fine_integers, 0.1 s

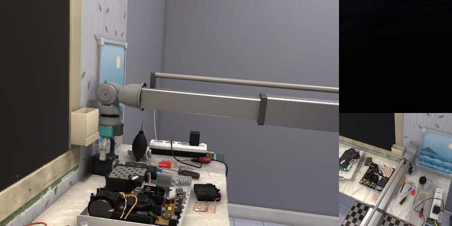R 817 706 778, -3 4 -100, 63 -77 -5, 58. Camera -38 1121 1092, 79 -59 -17, -59 -80 6
81659,70599,77782,-29178,-10380,277,5750

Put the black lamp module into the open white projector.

81592,70638,79686,-29177,-10377,268,4198
